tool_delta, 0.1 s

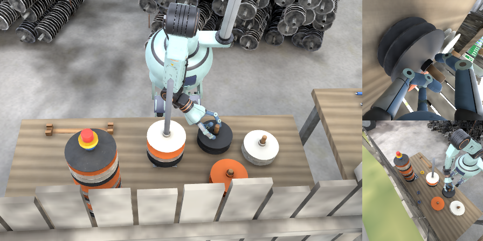R 221 1267 885, 72 61 -33, 55 -79 -26, 53, tips 0 28 102, 32 19 147, -33 18 147. Base. Camera 1335, 6 80 59, 100 -7 0

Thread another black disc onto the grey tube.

R500500500500500500491t500500499i491495500m508496499
